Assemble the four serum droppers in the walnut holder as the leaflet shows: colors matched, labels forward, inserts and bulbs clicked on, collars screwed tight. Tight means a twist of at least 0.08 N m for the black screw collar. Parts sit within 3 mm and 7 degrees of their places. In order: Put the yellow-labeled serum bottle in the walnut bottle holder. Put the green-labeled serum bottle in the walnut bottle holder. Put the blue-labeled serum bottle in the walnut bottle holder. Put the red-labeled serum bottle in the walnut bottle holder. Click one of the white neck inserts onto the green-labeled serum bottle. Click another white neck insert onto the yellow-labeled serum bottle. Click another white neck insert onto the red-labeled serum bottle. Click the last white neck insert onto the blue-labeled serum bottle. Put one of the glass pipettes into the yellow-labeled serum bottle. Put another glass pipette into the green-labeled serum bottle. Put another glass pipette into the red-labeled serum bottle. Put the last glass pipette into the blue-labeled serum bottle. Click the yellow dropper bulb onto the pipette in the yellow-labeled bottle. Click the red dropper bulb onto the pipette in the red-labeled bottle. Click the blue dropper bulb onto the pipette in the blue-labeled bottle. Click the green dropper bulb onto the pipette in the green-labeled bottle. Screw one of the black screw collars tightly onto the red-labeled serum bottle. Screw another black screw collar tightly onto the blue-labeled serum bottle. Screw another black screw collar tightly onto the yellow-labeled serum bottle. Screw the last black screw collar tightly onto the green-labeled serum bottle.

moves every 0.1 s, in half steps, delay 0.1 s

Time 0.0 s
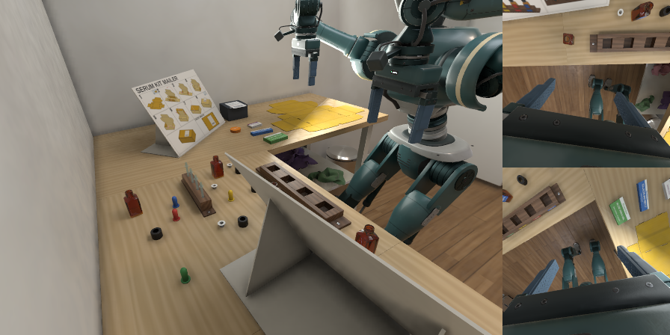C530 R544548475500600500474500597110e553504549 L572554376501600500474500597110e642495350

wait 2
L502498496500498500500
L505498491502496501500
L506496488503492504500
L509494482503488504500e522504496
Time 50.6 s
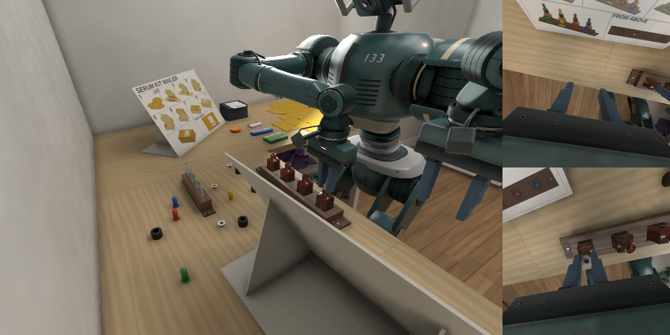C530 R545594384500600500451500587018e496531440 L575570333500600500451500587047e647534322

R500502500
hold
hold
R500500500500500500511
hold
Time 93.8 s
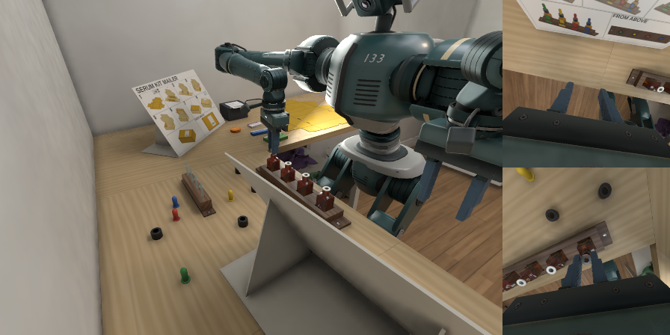C530 R516593436500600500470500595018e478529500 L575570333500600500451500587047e647534322

R500508500
hold
hold
hold
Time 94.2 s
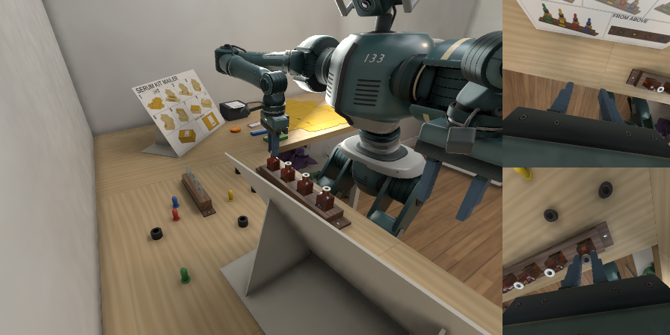C530 R516594436500600500470500595018e478530500 L575570333500600500451500587047e647534322

R500500500500498500511
hold
R500500500500500500500
hold
R500498500
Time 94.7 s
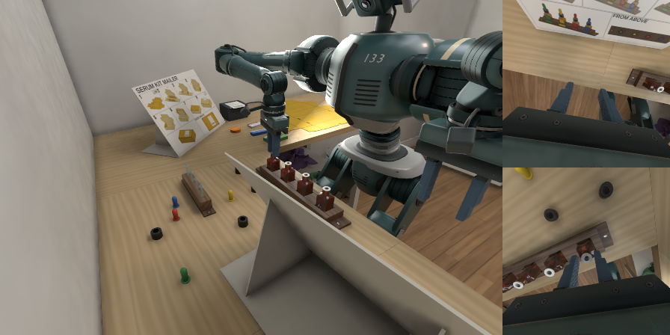C530 R516594436500600500469500595029e478530500 L575570333500600500451500587047e647534322

R498494499
R498490499
R500490500
R500494500
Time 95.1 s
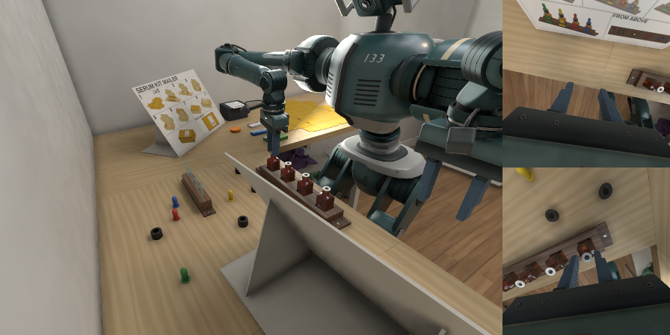C530 R516593436500600500469500595029e478530501 L575570333500600500451500587047e647534322

hold
R500498500
R500498500500500500480
hold
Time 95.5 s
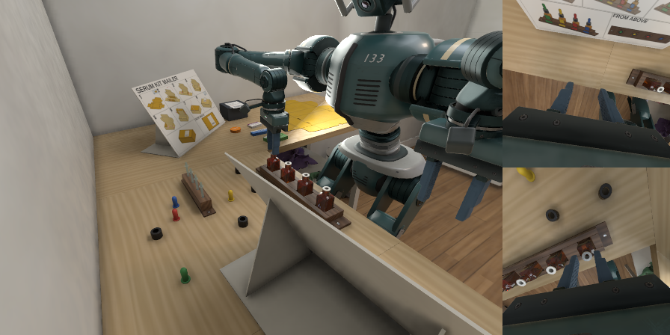C530 R516592436500600500469500595029e478529501 L575570333500600500451500587047e647534322

hold
hold
hold
hold
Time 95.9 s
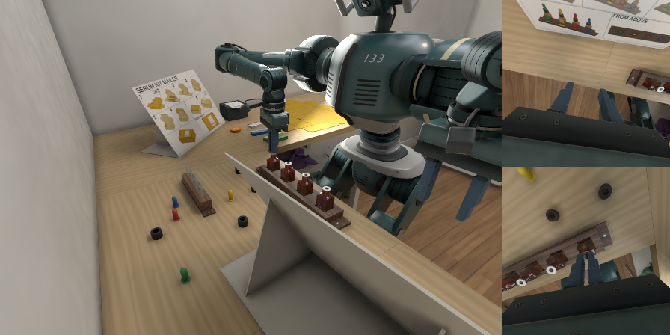C530 R516592436500600500469500595008e478529501 L575570333500600500451500587047e647534322

R500502500
R500506500
R500510500
R500514500
R500518500
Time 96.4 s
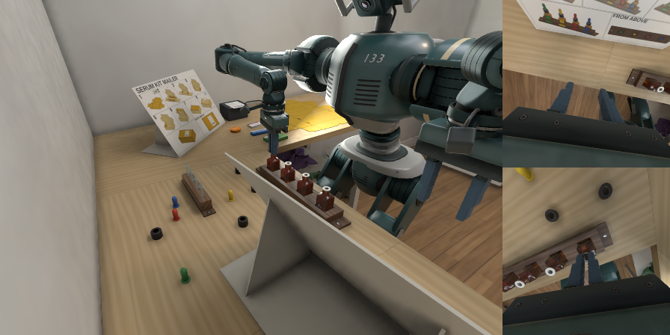C530 R516594436500600500469500595008e478530501 L575570333500600500451500587047e647534322

R500522500
R500524500
R499526502
hold
hold
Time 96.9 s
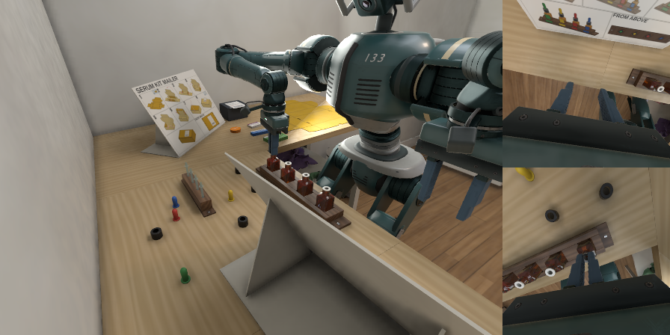C530 R516594436499600499469500595008e478530501 L575570333500600500451500587047e647534322

R499514502
R502502501501500498518
R500496500
R500492500
hold
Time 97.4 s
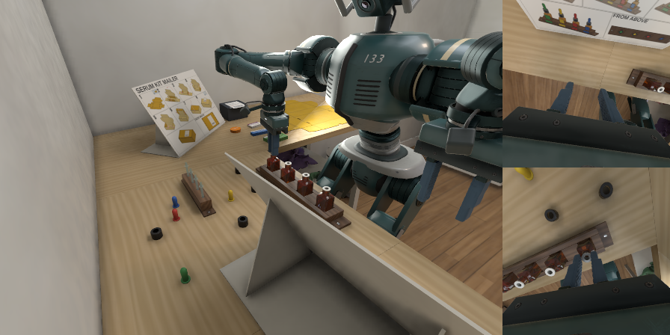C530 R516594436500600500469500595022e478530500 L575570332500600500451500587047e647534322

R500500500
R500506500
R500508500
R500506500
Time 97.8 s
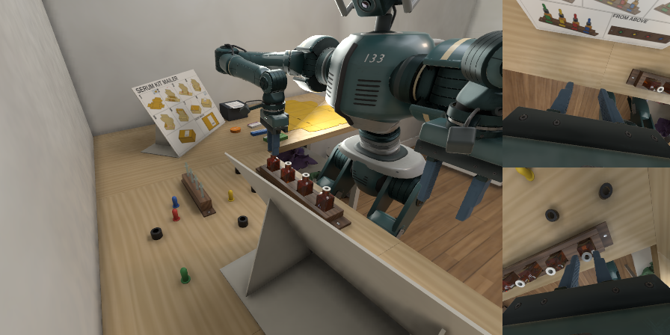C530 R516593436500600500469500595026e478530501 L575570333500600500451500587047e647534321

R500504500
hold
hold
hold
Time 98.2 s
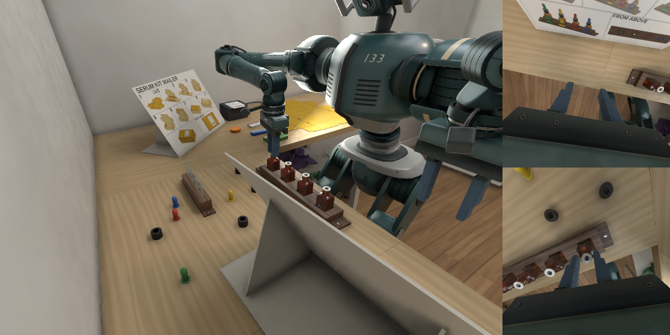C530 R516594436500600500469500595026e478531500 L575570333500600500451500587047e647534321

R500500500500500500489
hold
hold
hold
R500498500
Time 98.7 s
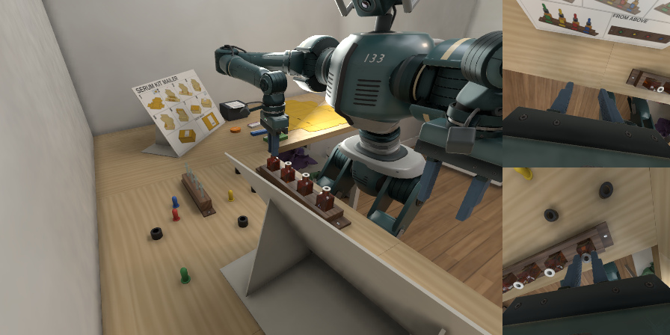C530 R516594436500600500469500595018e478531500 L575570333500600500451500587047e647534322

R500496500500500500496
R500494500
R500492500
R500494500
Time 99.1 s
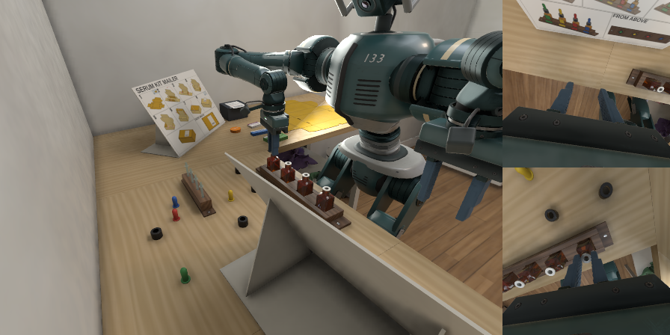C530 R516594436500600500469500595018e478530501 L575570333500600500451500587047e647534322

hold
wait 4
R500502500
R500506500e500494500
R500508500e500494500
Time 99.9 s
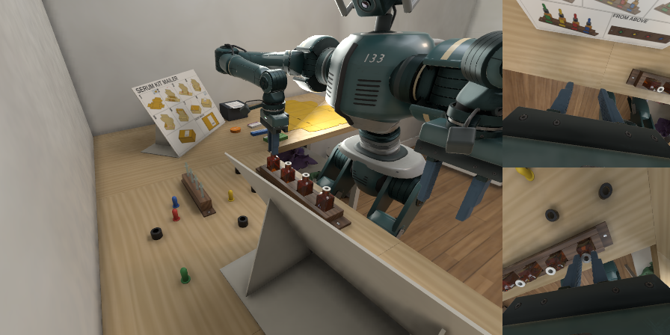C530 R516593436500600500469500595018e478530501 L575570333500600500451500587047e647534322

R500506500e499502502
hold
R500500500500500500510
R500500500500500500508
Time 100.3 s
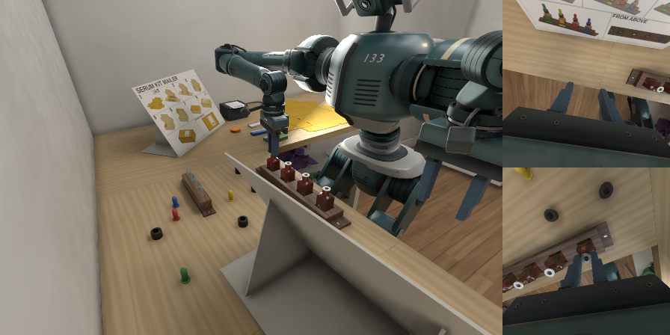C530 R516594436500600500469500595018e478530500 L575570333500600500451500587047e647534321

hold
hold
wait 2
R498484499
R495470497500500500497
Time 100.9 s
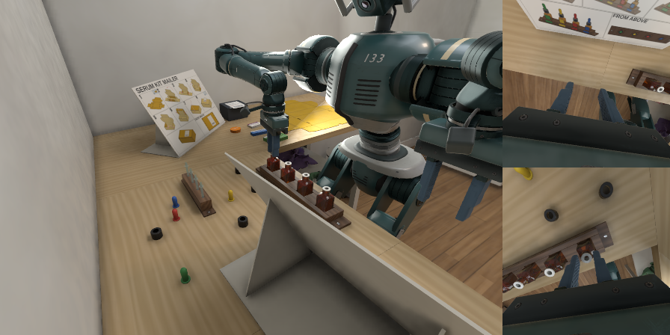C530 R516594436500600500469500595026e478530501 L575570333500600500451500587047e647534322

R479466489500498500500
R459470479500496500500
R436478467500494500500
R420486458500492500500
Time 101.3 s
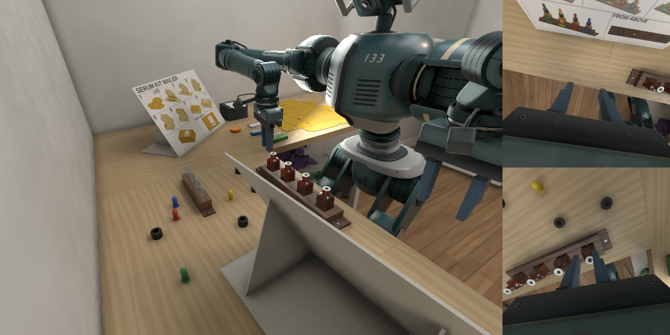C530 R510587433500600500467500594023e479527501 L575570333500600500451500587047e647534322

R412496455500490500500
R411500454500490500500e498496473
R411504454500490500500e497498470
R411506454499490502500
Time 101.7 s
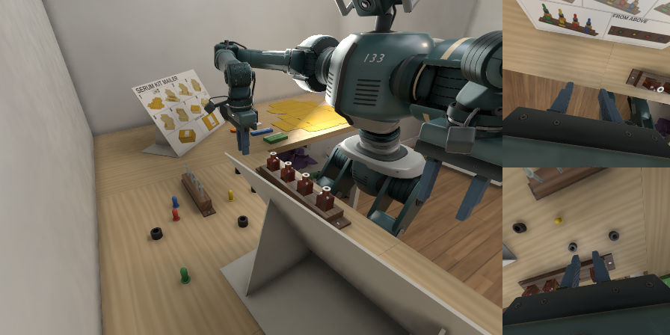C530 R491586422501600500460500592023e478527498 L575570333500600500451500587047e647534322

R411508454499490502500
R411510454499492502500
R412512455501492503500
R419512457501492503500
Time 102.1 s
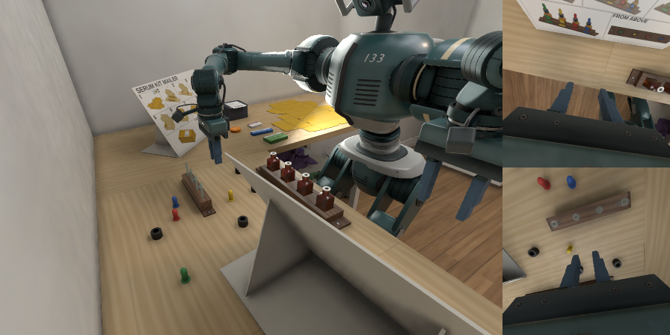C530 R471588412500600500454500589023e478529489 L575570333500600500451500587047e647534322

R437510466500494500500
R456508475
R477506488499498502500
hold
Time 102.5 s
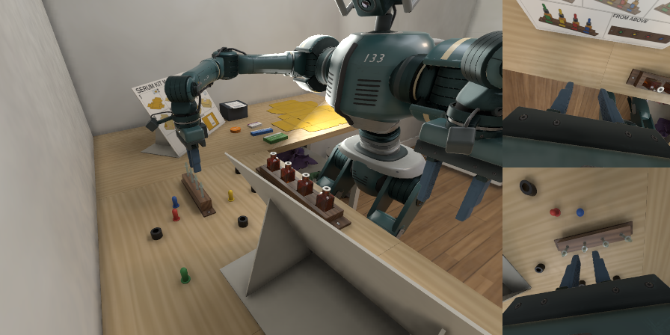C530 R459590406501600500451500587023e478531479 L575570333500600500451500587047e647534322

hold
hold
hold
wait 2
R500514496
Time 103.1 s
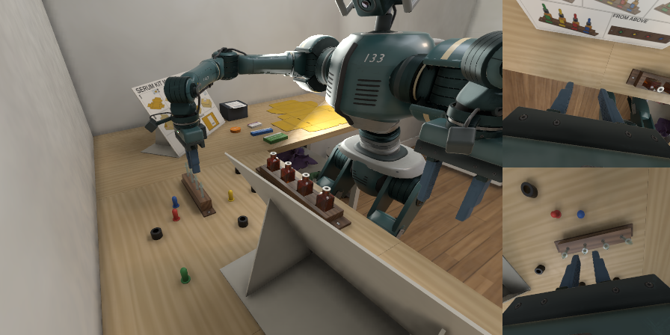C530 R459590406500600500451500587023e478531478 L575570333500600500451500587047e647534322

R500530493
R499532494
R498522499
R500512500
